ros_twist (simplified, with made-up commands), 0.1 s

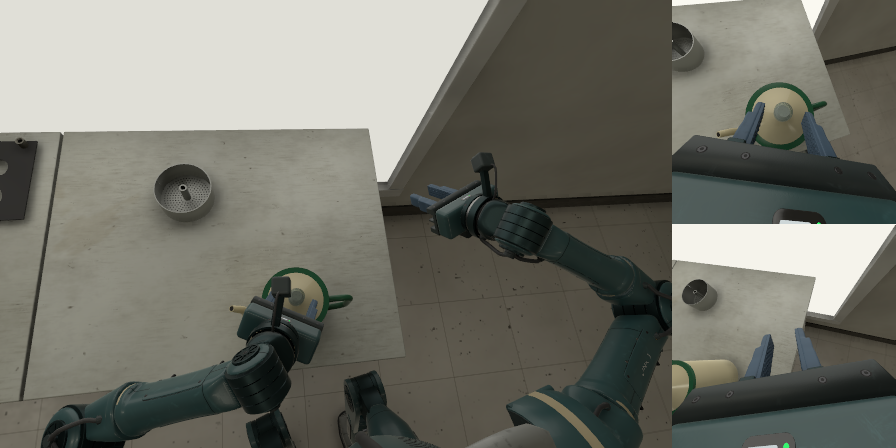R 477 -264 266, 67 13 -73, 20 -98 0, 31. L 379 19 227, 48 -41 -78, -66 -75 -1, 53. Base. Camera 269 89 899, 30 -25 -92, -35 -93 14

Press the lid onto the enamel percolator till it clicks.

right_twist: {linear: {x: 0.000, y: 0.000, z: 0.000}, angular: {x: 0.00, y: 0.00, z: 0.00}}
right_gripper: {position: 0.031}
left_twist: {linear: {x: -0.026, y: 0.145, z: 0.164}, angular: {x: 0.00, y: 0.00, z: 0.00}}
left_gripper: {position: 0.066}
cmd_vel: {linear: {x: 0.000, y: 0.000}, angular: {z: 0.00}}
